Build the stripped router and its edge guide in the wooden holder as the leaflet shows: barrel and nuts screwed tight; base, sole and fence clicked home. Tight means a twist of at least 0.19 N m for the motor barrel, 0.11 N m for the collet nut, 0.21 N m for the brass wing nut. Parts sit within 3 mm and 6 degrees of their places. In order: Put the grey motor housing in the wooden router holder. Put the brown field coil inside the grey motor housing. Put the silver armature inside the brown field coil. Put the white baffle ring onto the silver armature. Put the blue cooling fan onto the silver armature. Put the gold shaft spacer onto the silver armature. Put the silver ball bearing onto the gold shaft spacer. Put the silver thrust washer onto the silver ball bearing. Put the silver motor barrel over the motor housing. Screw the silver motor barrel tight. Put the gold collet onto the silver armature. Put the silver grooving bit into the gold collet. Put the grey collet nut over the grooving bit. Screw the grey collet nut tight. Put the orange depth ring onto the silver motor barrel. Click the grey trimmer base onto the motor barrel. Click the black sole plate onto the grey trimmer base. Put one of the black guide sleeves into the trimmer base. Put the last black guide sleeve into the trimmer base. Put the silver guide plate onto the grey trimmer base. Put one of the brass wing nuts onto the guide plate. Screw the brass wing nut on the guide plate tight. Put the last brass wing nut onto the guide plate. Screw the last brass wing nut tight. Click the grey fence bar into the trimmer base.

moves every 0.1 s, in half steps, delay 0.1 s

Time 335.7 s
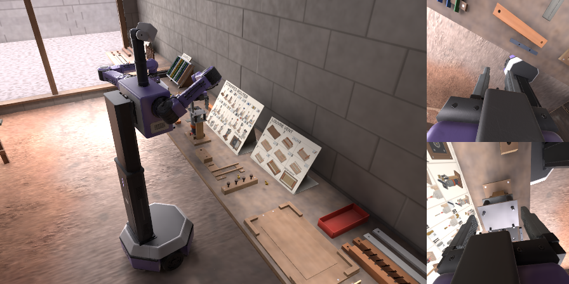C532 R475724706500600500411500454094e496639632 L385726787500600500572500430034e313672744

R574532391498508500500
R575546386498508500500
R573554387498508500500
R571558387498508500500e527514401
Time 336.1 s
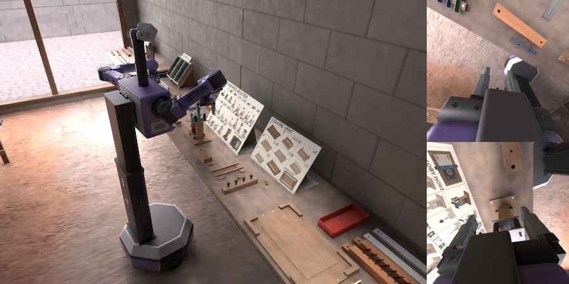C532 R485727691500600500410500457094e502639616 L385726787500600500572500430034e313672744

R569560385498508500500
R569562385
R569562385500506500500
R569560385500508500500
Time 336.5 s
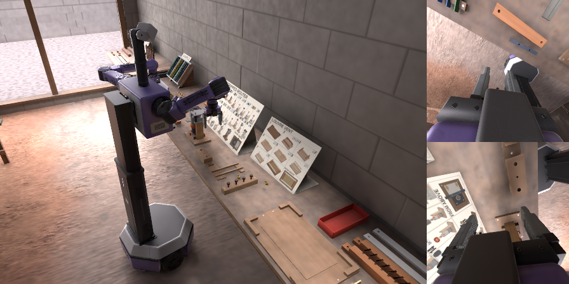C532 R497737671500600500408500461094e507642600 L385726787500600500572500430034e313672744

R567558386500508500500
R567558386498508500500
R566558384498508500500
R566558384498508498500
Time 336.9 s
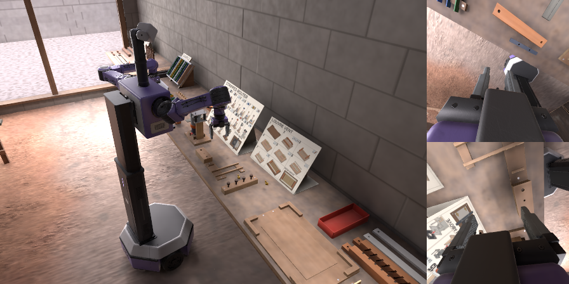C532 R508746653499600500406500465094e507647583 L385726787500600500572500430034e313672744

R566558384498508498500
R566558384498508498500
R566560382498508500500
R566560382498508500500
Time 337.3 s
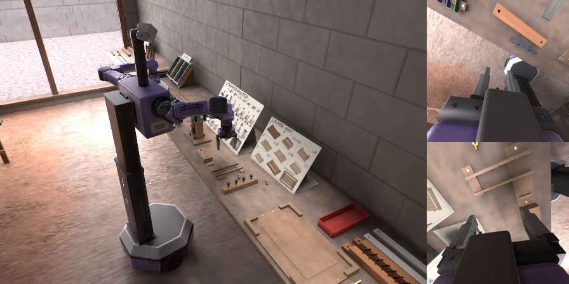C532 R519755635500600500405500469094e504653568 L385726787500600500572500430034e313672744

R566560382498508500500
R564558382498508498500
R563556384498508498500e468540444
R557554391
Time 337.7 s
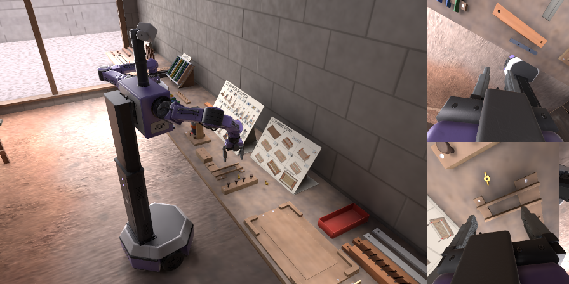C532 R529765617499600500404499473094e499661556 L385726787500600500572500430034e313672744

R545552417498506500500
R531548445
R516534469
hold
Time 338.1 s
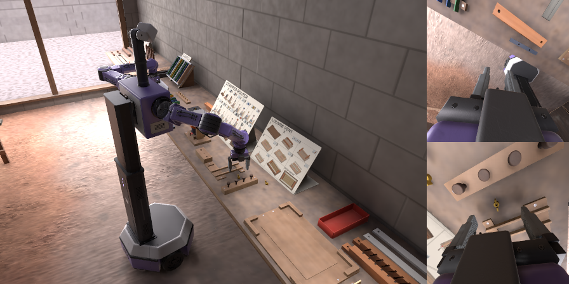C532 R535773604499600500403499476094e496666551 L385726787500600500572500430034e313672744

R503508495500500498500
hold
hold
hold
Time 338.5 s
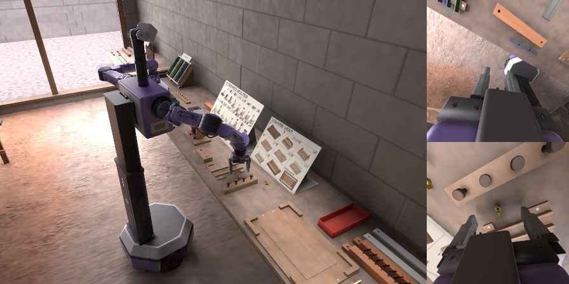C532 R536774603500600500403499476094e497667551 L385726787500600500572500430034e313672744

R500512500500496500460
R500526500500494500460
R500542500500492500460
R500554500500494500476
R500552500
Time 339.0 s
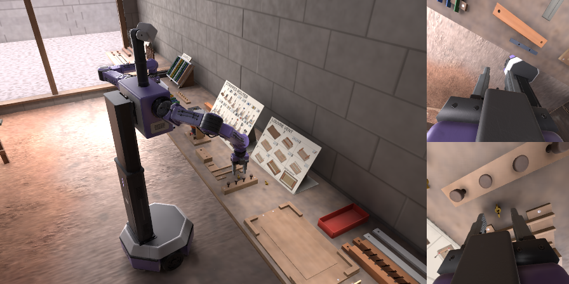C532 R536778603500600500403500474048e498667553 L385726787500600500572500430034e313672744

R500544500
R500528502
hold
hold
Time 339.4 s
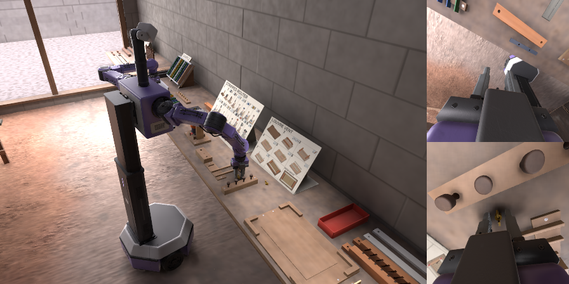C532 R536784603499600499404499473031e502669558 L386726787500600500572500430034e313672744

hold
hold
R500500500500500500469
hold
hold
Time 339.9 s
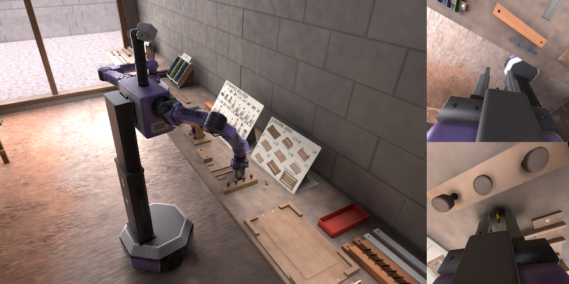C532 R536786604500600500404500472022e502669558 L385726787500600500572500430034e313672744

hold
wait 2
R500478500
R499456504500498500500
R497428525500490500500
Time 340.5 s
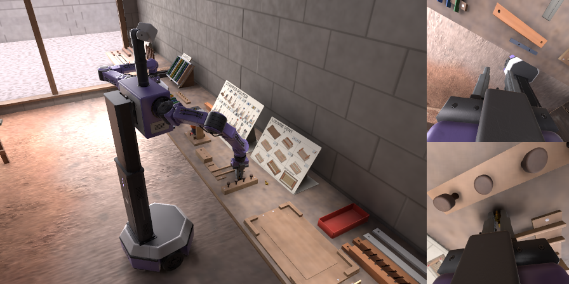C532 R536785604500600500404500472014e502669558 L385726787500600500572500430034e313672744

R495412551500482500500
R491408582500472500500
R488414605498464500500
R484420619498460500500
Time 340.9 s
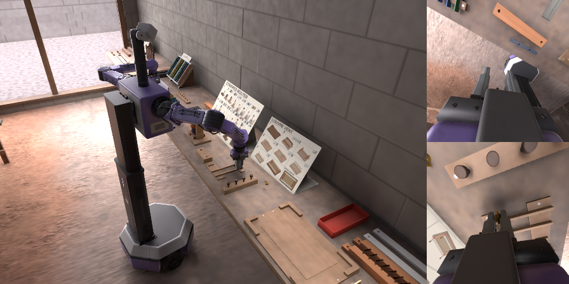C532 R535771612500600500407500463014e500665556 L385726787500600500572500430034e313672744

R478426628500458502500
R470430631500456502500
R464434630502454502500
R456438631502454500500
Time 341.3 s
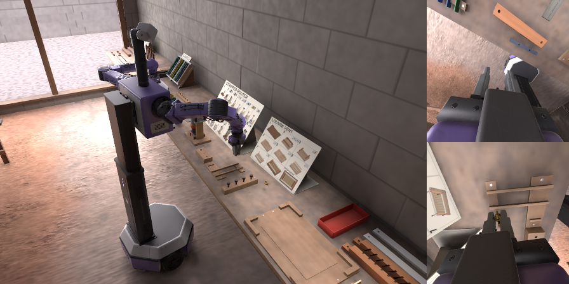C532 R533761629500600499416500445014e505656568 L385726787500600500572500430034e313672744

R448442631502454500500
R441444627500454500500
R433446625500454502500
R428444619500454502500
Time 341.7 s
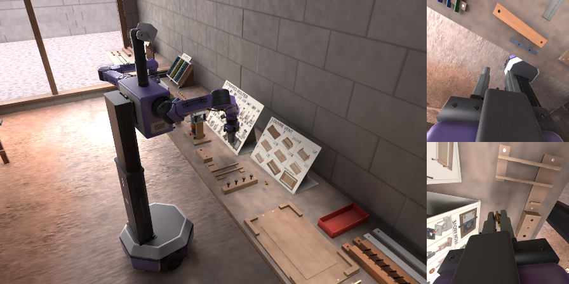C532 R525751649501600499433500426014e508650582 L385726787500600500572500430034e313672744

R421444616500456502500
R415444611502456502500
R408444606502456502500
R403444600502456502500
